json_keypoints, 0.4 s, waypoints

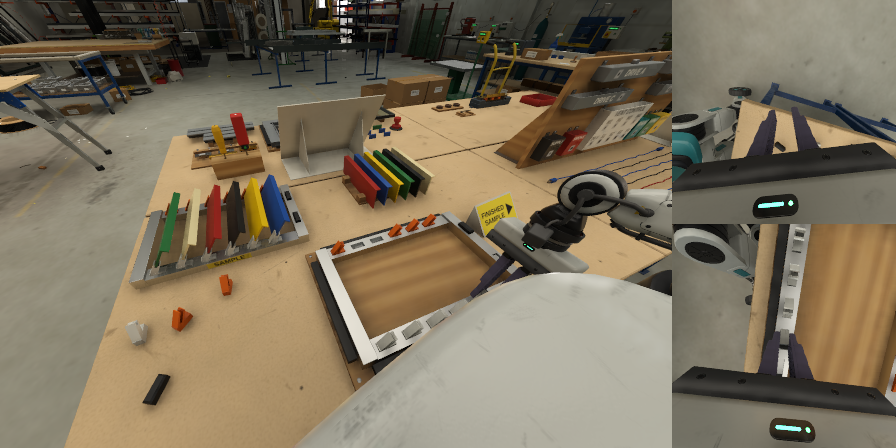R 162 -441 52, 4 24 -97, 98 -22 -1, 15. L 391 350 168, 0 0 -100, 97 22 0, 29. Base. Head -34 43. Camera 138 -47 490, 60 -41 -68, -57 -82 0
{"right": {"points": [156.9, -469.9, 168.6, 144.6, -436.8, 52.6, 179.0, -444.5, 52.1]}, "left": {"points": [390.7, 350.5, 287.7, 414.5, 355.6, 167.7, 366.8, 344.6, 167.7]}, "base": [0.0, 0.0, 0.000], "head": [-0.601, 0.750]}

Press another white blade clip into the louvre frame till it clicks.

{"right": {"points": [156.6, -469.4, 155.9, 152.5, -438.6, 39.5, 172.3, -443.0, 39.4]}, "base": [-0.2, 0.0, 0.000], "head": [-0.599, 0.750]}
